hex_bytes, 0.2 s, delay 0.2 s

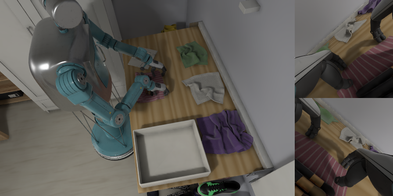R -31 1118 750, -3 100 6, 100 3 7, 41, tips 15 19 125, 21 75 126, 4 75 126. L -38 1118 912, -1 100 -9, -100 -2 -9, 41, tips 15 -18 124, 21 -75 125, 4 -75 125. Base. Camera 1915, -9 84 54, 99 11 0

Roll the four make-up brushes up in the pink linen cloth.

7FF80181C8008008009448008008008008008008008008007FE80081C800800800905800800800800800800800800800800800800
